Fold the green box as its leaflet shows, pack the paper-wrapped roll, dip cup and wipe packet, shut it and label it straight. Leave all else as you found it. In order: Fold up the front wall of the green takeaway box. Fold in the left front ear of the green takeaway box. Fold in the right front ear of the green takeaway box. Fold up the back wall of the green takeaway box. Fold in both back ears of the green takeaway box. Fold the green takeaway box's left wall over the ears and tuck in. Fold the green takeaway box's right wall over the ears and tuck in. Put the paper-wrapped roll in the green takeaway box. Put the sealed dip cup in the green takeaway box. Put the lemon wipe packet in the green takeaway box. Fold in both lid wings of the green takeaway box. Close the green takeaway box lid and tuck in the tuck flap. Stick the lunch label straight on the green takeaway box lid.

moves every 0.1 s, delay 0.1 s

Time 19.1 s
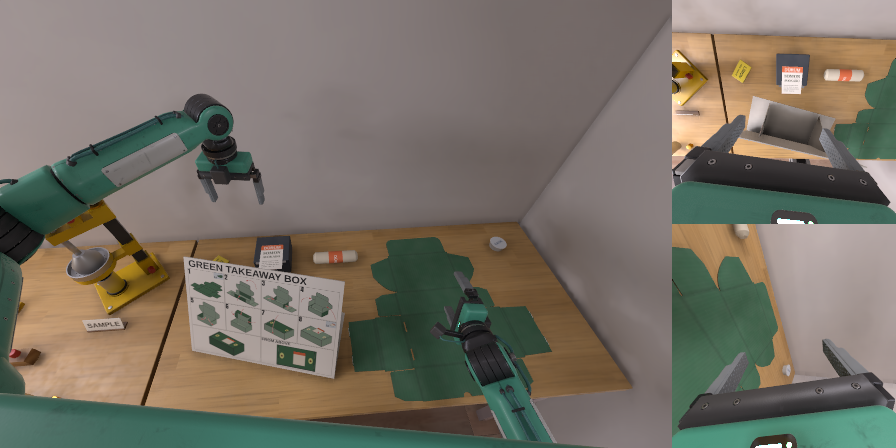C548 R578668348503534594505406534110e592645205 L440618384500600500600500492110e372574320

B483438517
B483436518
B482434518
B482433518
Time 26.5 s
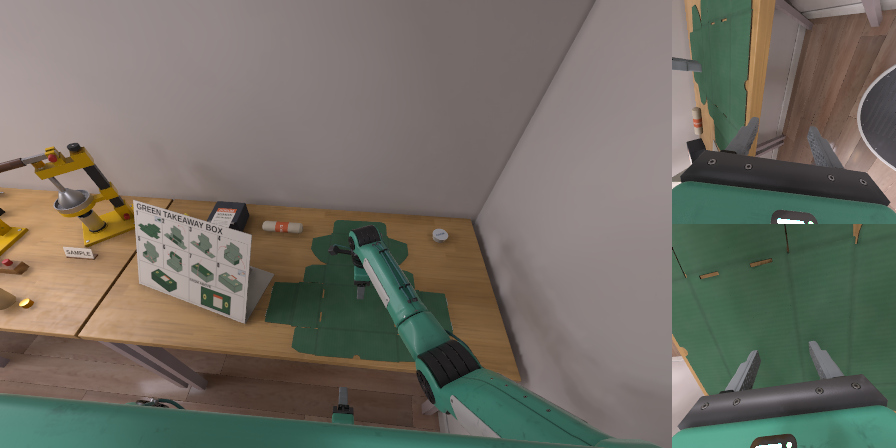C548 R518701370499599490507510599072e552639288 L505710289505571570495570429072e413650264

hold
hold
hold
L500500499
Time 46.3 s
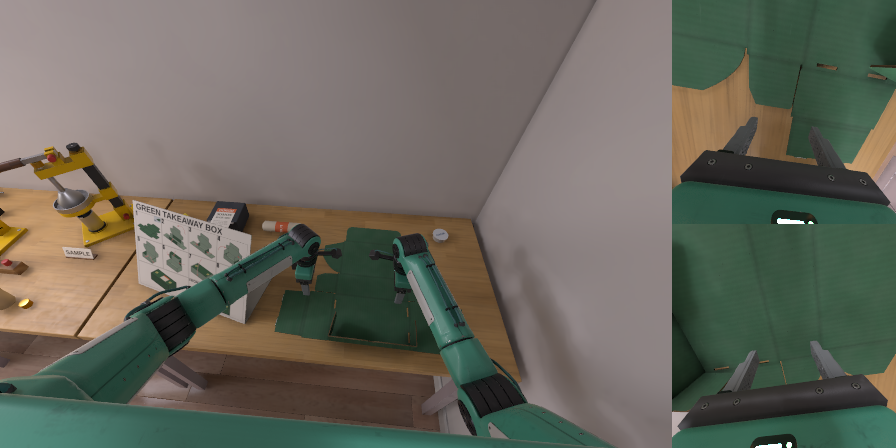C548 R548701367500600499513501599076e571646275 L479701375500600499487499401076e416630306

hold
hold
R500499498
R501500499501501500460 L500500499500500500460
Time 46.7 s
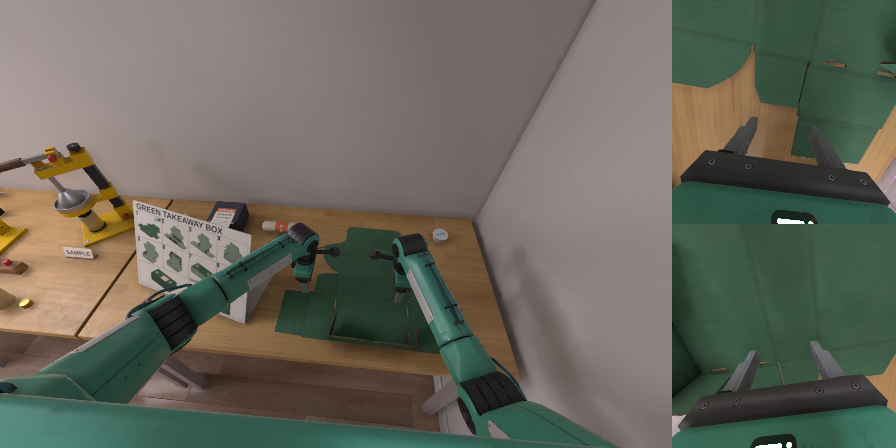C548 R548701368500600500513500599076e571645277 L478702376500600500487500401076e417629308

R501503501501500500460 L501504500500500500460
R502507503500500500460 L502508502500500500460
R503512505500499500500 L502513504500499500460
R503515505 L502516505500499500474
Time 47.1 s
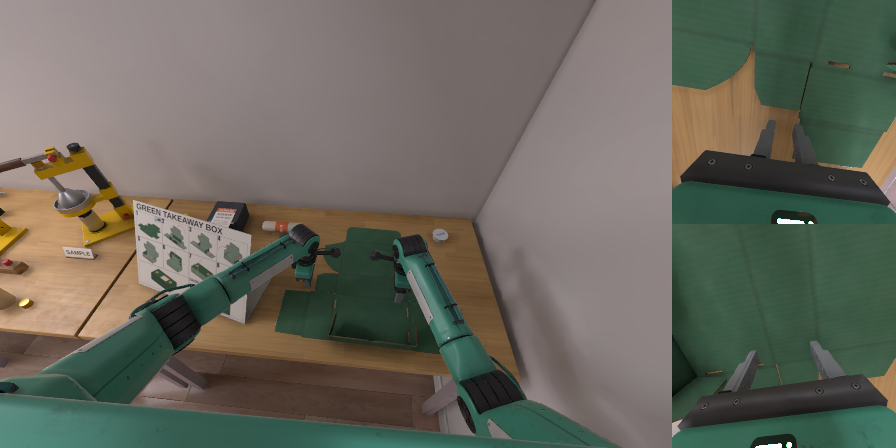C548 R549704369500600500513500599076e571645277 L479705377500600500487500401017e419630308

R502515503500499500460 L502515504
R501512501500500500460 L501511502
R501508500500500500465 L501507500
R500505499 L500506499
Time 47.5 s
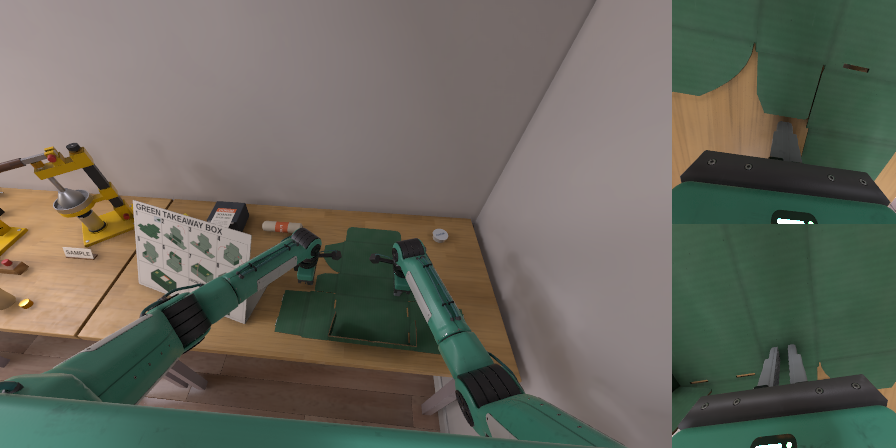C548 R549710371500600500512500599003e570644279 L479711379500600500487500401000e423630309

hold
R500505498
hold
hold
L504505498
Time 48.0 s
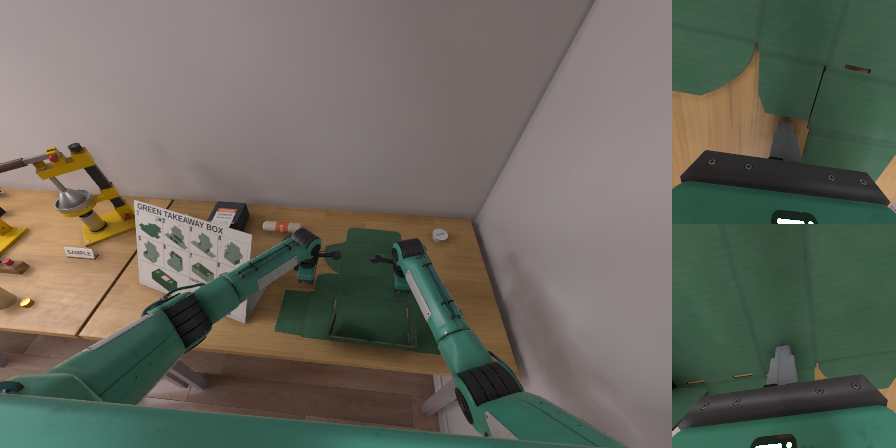C547 R549710372500600500512500599000e570644281 L479711380500600500487500401000e424630310

L508504498
L514504497
L519504496
L519504496
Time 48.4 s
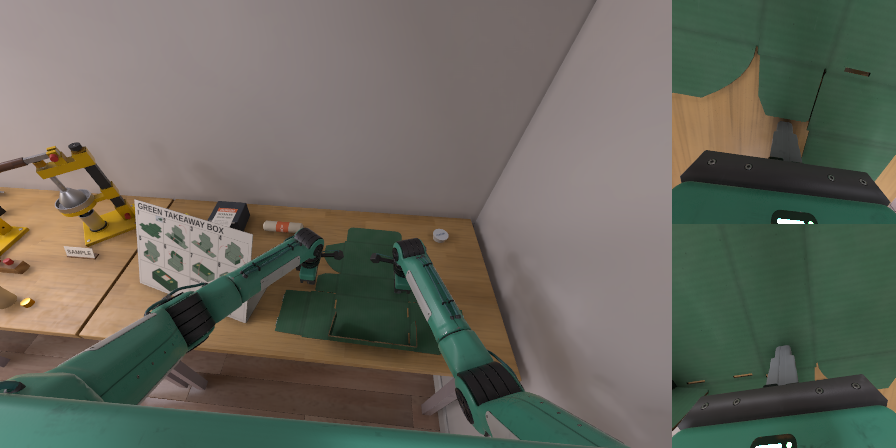C547 R550710372500600500512500599000e571644281 L482711380499600500488500401000e426630310

L515503497
L514500496
L513496496
L512488497
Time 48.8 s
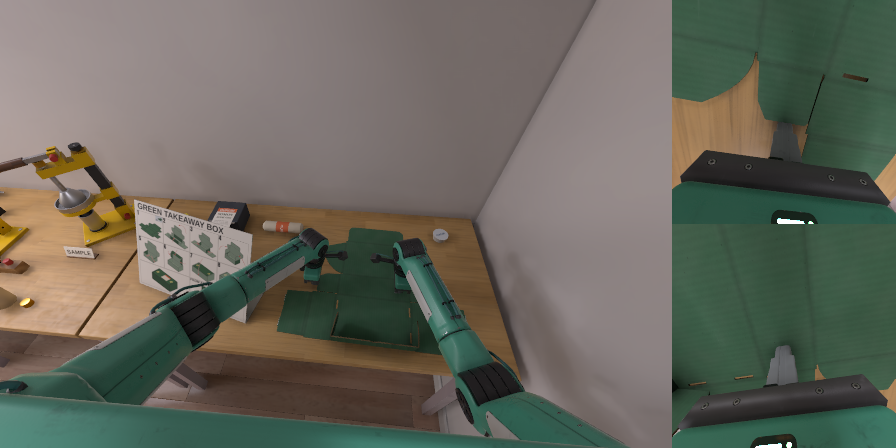C548 R550710372501600500512500599000e571644281 L484710379498600500488500401000e428630310

R498505498 L513480497
L517474497
R497505497500500501500 L522473496
L528476496
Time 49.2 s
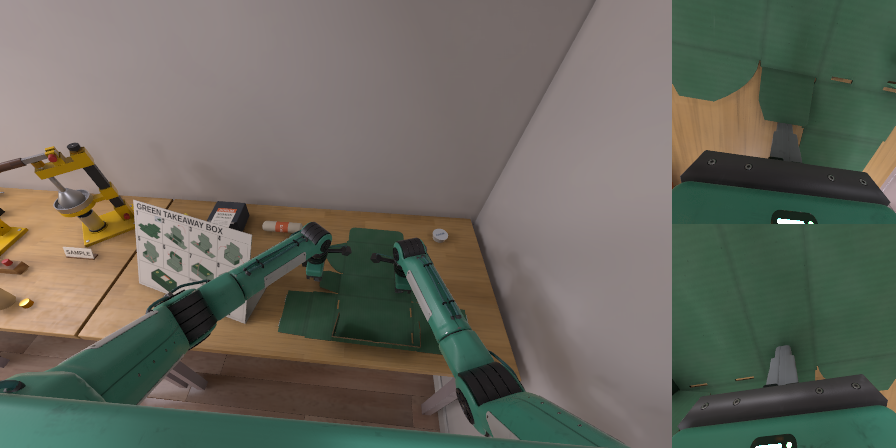C548 R550710372501600500512500599000e571644281 L487702379498600500488500401000e427629311

L533483495
L535494495
L536503495
L533512495
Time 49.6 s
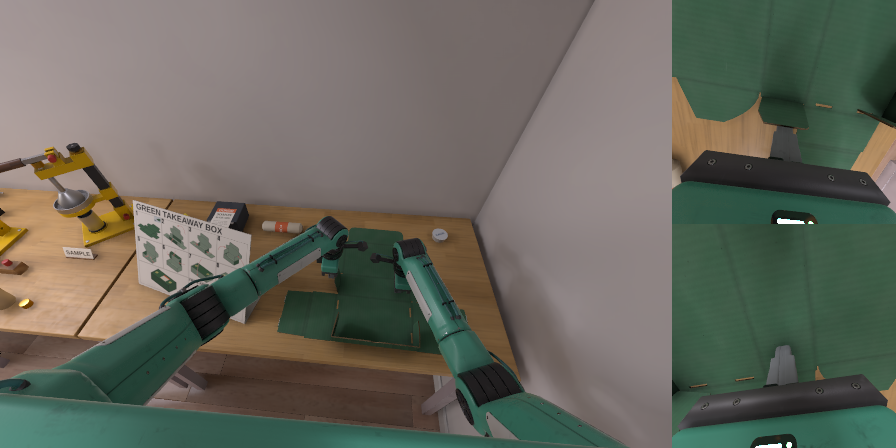C548 R550710371500600501512499599000e570644280 L500697377500600500487500401000e432628313

L528518495
L521522496
L513523497
L506519498
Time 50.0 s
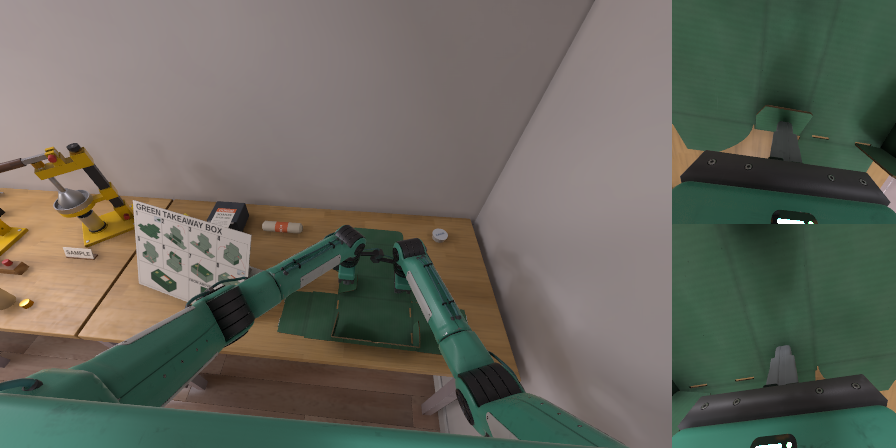C548 R550710371500600501513499599000e570644280 L511705376500600500487500401000e445628312

L501513498
L500506499
hold
hold
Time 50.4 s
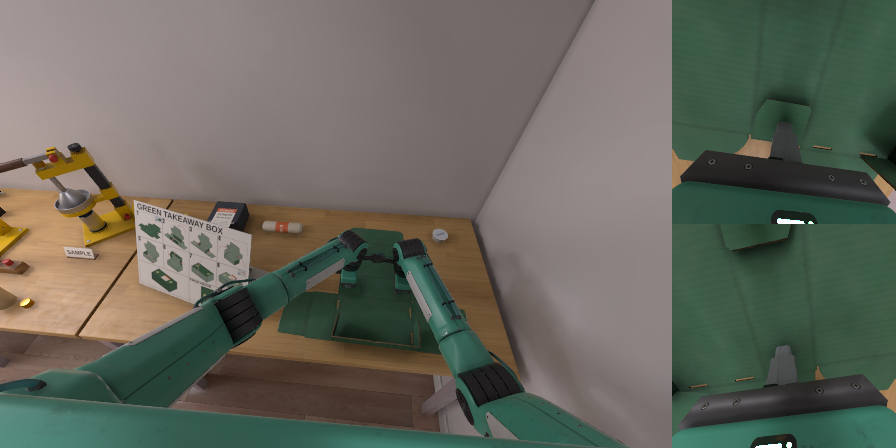C547 R550710372500600501513499599000e570644281 L512709376500600500487500401000e449628312

R506495496
R517487494
R534486494
R548492493
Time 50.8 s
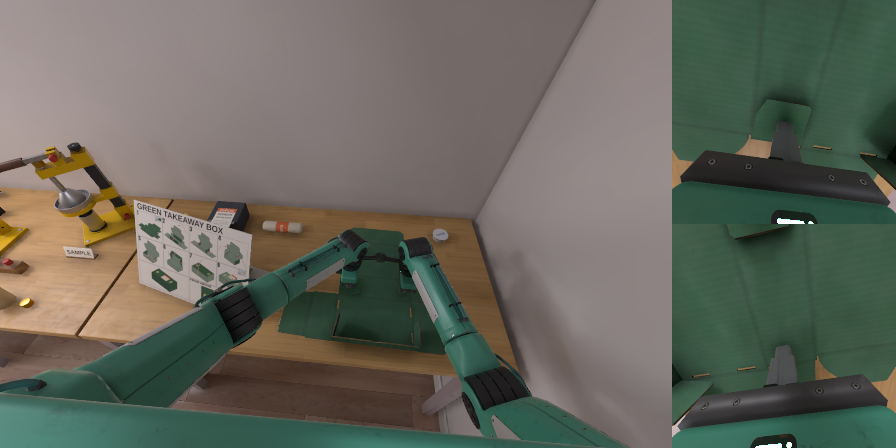C548 R555706370500600500512500599000e573644279 L513708376500600500487500401000e449628312

R554496493
R552499493
R545505494
R533510496e512498497
